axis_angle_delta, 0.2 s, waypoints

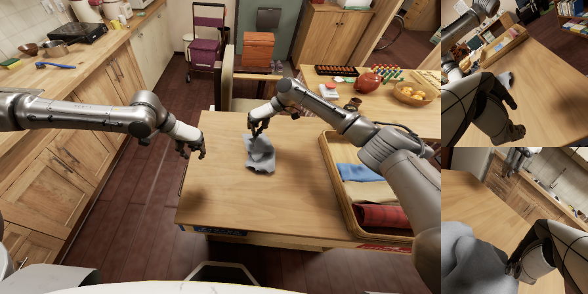R 688 -107 60, -1 6 -100, -13 99 6, 0, tips 17 39 135, 19 51 134, 7 48 68, -12 46 60. L 500 127 123, 0 0 -100, -7 100 0, 18, tips 15 -27 134, 16 -75 136, 7 -46 80, -11 -44 71. Base. Camera 133 6 637, 63 4 -78, 7 -100 0

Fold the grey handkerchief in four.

right position: 1.6 -2.1 2.9; rotation: 0.85 0.08 -0.52 4.9; thumb: 0.5 4.1 -2.0; index: 0.7 -3.5 -2.3; middle: 0.0 0.0 0.0; ring: 0.0 0.0 0.0
left position: 0.0 0.0 0.0; rotation: 0.31 0.01 -0.95 0.5; gripper: 1.8; thumb: 0.0 0.0 0.0; index: 0.0 0.0 0.0; middle: 0.0 0.0 0.0; ring: 0.0 0.0 0.0
base: 0.0 0.1 0.0
